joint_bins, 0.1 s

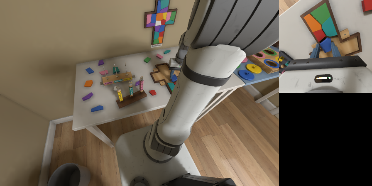R joints 36 4 126 0 50 167, 362 -218 41, 0 0 -100, 39 92 0, 38. Torso joints 307. Camera -8 128 527, 54 -18 -82, -31 -95 0

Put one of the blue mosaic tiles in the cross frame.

128 129 129 128 126 128 71 128
